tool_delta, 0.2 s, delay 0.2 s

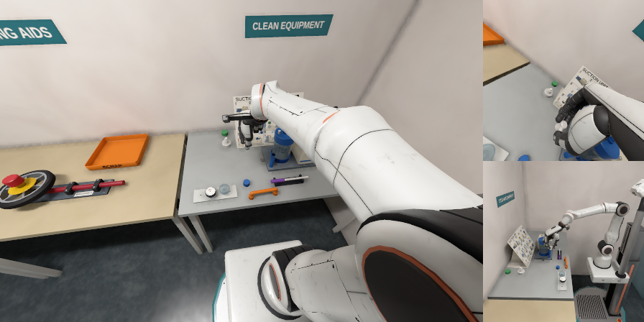R 21 463 535, -1 100 0, -18 0 98, 20, tips 21 45 176, 33 83 178, 9 90 178, -15 61 79, -31 59 72. Base. Camera 691, 0 74 68, 100 0 0

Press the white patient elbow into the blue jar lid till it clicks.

R406539480500499500485t500510498i499496499m500494498r500501500l501500500 B500500500
